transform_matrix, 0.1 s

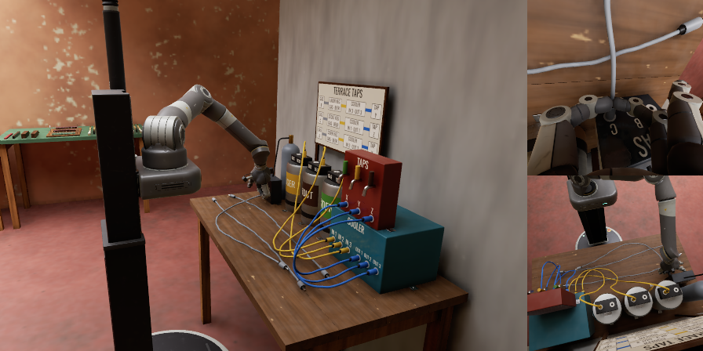R 618 446 52, 20 30 -93, -3 95 30, 0, tips 0 -16 158, 30 102 174, 0 5 162, -30 95 177. Base. Camera -153 -1258 696, 40 87 -28, 91 -41 2
matrix: -0.980 -0.026 0.197 0.618 0.035 0.953 0.301 0.446 -0.195 0.301 -0.933 0.052; gripper: 0.000; thumb: 0.000 -0.016 0.158; index: 0.030 0.102 0.174; middle: 0.000 0.005 0.162; ring: -0.030 0.095 0.177
base: 0.000 0.000 0.000

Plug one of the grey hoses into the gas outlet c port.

matrix: -0.978 -0.020 0.209 0.633 0.045 0.953 0.301 0.444 -0.205 0.304 -0.930 0.055; thumb: 0.000 0.003 0.147; index: 0.030 0.108 0.170; middle: 0.000 -0.024 0.138; ring: -0.030 0.094 0.177
